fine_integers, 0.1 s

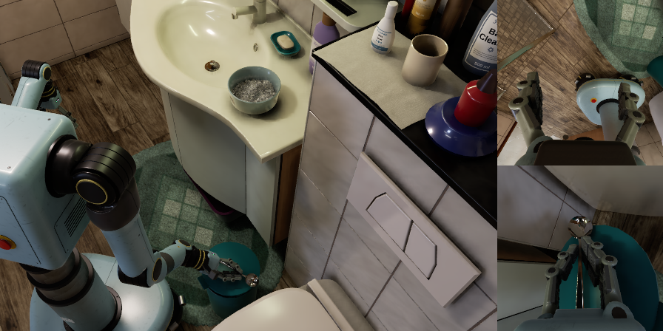R 218 -462 343, 13 -81 -58, -78 27 -56, 5. L 489 241 629, -7 0 -100, 0 -100 0, 104. Camera -391 -639 1827, 58 13 -81, 23 -97 0
21751,-46196,34306,11985,-22568,12543,535,48862,24095,62901,-31366,-10,1061,10400

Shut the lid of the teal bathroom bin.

22369,-47244,33257,12533,-22289,11433,0,48859,24099,62894,-31366,-10,1070,10400
